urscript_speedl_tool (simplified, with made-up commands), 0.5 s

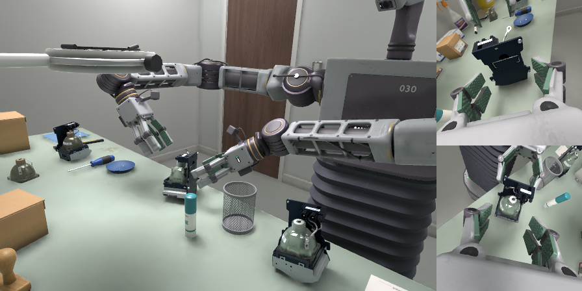R -163 259 768, 57 79 -23, -23 -12 -97, 74. L -29 322 729, -84 53 15, 24 11 96, 90. Camera 397, 1 31 95, 100 -3 0

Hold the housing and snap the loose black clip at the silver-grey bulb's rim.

right: speedl(in_tool([0.005, 0.001, -0.014, -0.01, -0.09, 0.00]), a=5)
right: rq_move(87)
left: speedl(in_tool([0.031, -0.004, -0.119, 0.00, 0.00, 0.00]), a=5)
left: rq_move(49)
